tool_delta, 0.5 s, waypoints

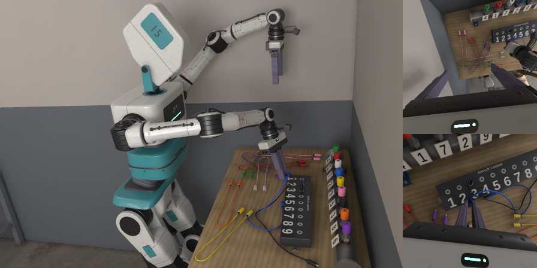R 250 774 1328, 23 95 -22, -70 0 -72, 12. L 292 442 1616, 0 100 0, -31 0 -95, 128. Base. Camera 1659, -4 39 92, 99 11 0

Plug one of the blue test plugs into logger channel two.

R534470515523542459488 L500500500
